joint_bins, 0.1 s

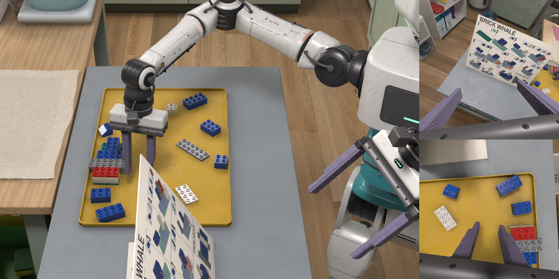R joints 23 103 -34 89 -75 73 -26, 364 -602 62, 13 3 -99, 29 -96 1, 44. L joints 108 21 -75 85 96 -73 43, 541 -53 323, 38 -52 -76, -51 -81 30, 128. Torso joints 341. Base. Camera 1401 172 1185, -68 -38 -62, -49 87 1

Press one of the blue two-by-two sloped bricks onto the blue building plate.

128 133 126 149 122 113 156 87 128 128 128 128 128 128 128 255 128 128 128 128
